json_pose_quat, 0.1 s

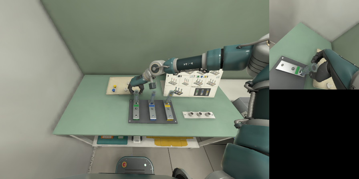R 488 -5 1019, -2 0 -100, 17 98 -1, 28, tips 12 24 125, 24 66 125, 6 69 125, -10 43 56, -22 42 51. Base. Camera 131 -2 1478, 64 1 -77, 2 -100 0
{"arm": {"position": [0.488, -0.005, 1.019], "rotation": [0.008, -0.088, -0.996, 0.002], "gripper": 0.028, "thumb": [0.012, 0.024, 0.125], "index": [0.024, 0.066, 0.125], "middle": [0.006, 0.069, 0.125], "ring": [-0.010, 0.043, 0.056], "little": [-0.022, 0.042, 0.051]}, "base": [0.000, 0.000, 0.000]}

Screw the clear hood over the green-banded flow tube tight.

{"arm": {"position": [0.489, -0.005, 1.018], "rotation": [0.004, -0.101, -0.995, -0.001], "gripper": 0.032, "thumb": [0.013, 0.022, 0.125], "index": [0.024, 0.069, 0.125], "middle": [0.006, 0.070, 0.125], "ring": [-0.011, 0.042, 0.056], "little": [-0.021, 0.042, 0.051]}}
